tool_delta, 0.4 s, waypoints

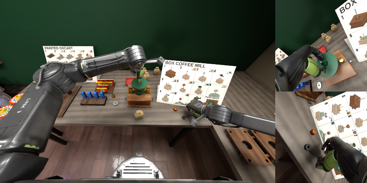R 349 529 305, 30 95 10, -33 0 95, 16, tips 18 25 107, 17 68 108, 6 44 74, -10 40 66, -21 39 60. L 11 359 442, 0 100 0, 0 0 -100, 34, tips 15 -22 124, 23 -71 125, 6 -71 125, -10 -40 66, -21 -39 59. Base. Head 0 47. Camera 558, 0 73 69, 100 0 0

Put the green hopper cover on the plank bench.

R500500500500500500501t500501500i500500500m500500500r500500500l500500500 L500500511500500500470t500487500i500513500m500513500r500500500l501500499 B500500500
